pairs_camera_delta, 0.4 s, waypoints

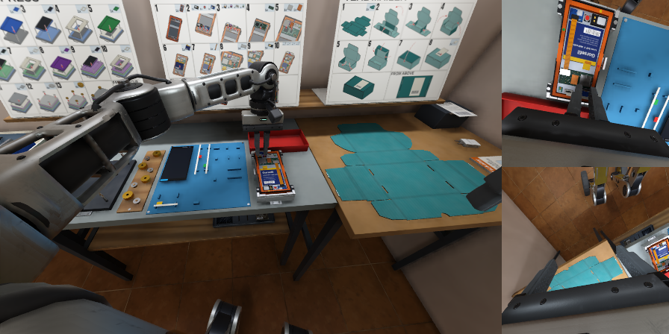R 317 45 184, 0 71 71, -97 -18 18, 110. L 33 -50 545, 2 84 54, -100 6 -6, 13. Base. Head 15 45. Camera 408, 0 -71 -71

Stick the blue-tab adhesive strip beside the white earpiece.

R: position x=+0 y=+0 z=+0 rotation rx=+0.0 ry=+0.0 rz=+0.0 | L: position x=+20 y=-5 z=+13 rotation rx=+0.5 ry=+0.1 rz=-0.1 grip=-2 | base forward=+0 left=+0 turn_left=+0.0
